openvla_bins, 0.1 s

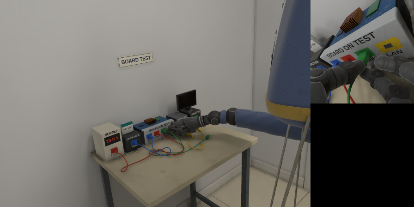R 83 152 1317, -87 29 41, 50 45 74, 1, tips 0 -7 173, 15 27 160, -15 6 180. Base. Camera 585, -10 -95 -29

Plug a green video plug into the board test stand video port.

128 127 129 128 128 128 0 128 128 128 128 128 128 128 128 128 128 128 128
